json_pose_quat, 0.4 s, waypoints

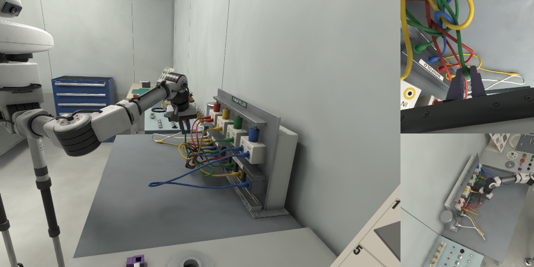R 769 212 946, 11 41 -90, -98 -12 -18, 13. Base. Camera 926 -680 1240, -10 94 -32, 99 13 5
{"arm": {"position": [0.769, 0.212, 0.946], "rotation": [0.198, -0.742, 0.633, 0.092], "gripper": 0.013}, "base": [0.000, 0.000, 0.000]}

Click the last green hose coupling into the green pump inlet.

{"arm": {"position": [0.808, 0.180, 1.005], "rotation": [0.230, -0.564, 0.788, 0.089], "gripper": 0.000}}
